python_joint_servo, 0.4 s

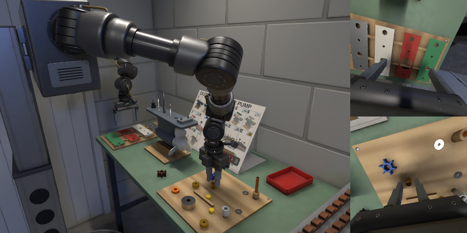R joints 74 49 -123 94 -46 -13 -48, 435 -396 35, 0 0 -100, 3 -100 0, 31. L joints 80 33 -124 120 -59 -26 84, 360 243 97, 0 1 -100, -100 -3 0, 110. Torso joints 855. Base. Camera -77 -959 560, 50 80 -34, 84 -54 -3
right.servo_j([1.300, 0.847, -2.140, 1.632, -0.801, -0.223, -0.846])
right.gripper.move(0.031)
left.servo_j([1.401, 0.576, -2.169, 2.103, -1.023, -0.460, 1.471])
left.gripper.move(0.110)
torso.move(0.855)
base.move(0.000, 0.000, 0.000)

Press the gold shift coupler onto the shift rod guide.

right.servo_j([1.277, 0.834, -2.139, 1.604, -0.782, -0.221, -0.860])
